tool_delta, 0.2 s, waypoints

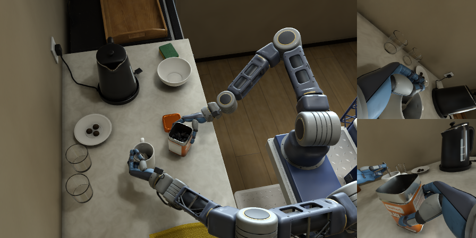R 22 1125 655, -39 46 -80, -90 1 44, 71, tips 13 -1 105, 18 84 106, 4 81 105, -10 79 102. L -147 1046 543, -28 -8 96, 89 -40 23, 0, tips 12 -33 104, 20 -42 105, 4 -43 105, -8 -36 47. Camera 1178, 0 84 55, 100 -1 0

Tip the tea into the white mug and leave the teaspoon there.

R500500500500500500485t500519500i500493501m500495500r500499500 L493498499500500500500t504483493i498508497m500508496r500500500
